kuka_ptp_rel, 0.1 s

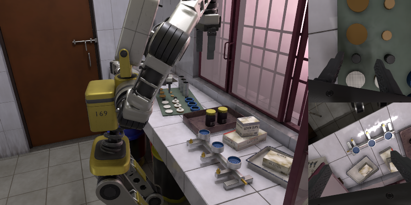R joints 160 31 -110 83 -33 115 -125, 303 -157 1324, 0 0 -100, 0 100 0, 110. L joints 112 108 -115 101 -111 84 76, 282 606 897, 5 25 -97, 98 -18 0, 57. Torso joints 394. Base. Camera 40 -963 1506, 10 91 -40, 99 -12 -4

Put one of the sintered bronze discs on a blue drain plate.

L: PTP_REL {A1 -0.56, A2 -0.45, A3 -0.57, A4 -2.95, A5 0.65, A6 -1.92, A7 -1.72}
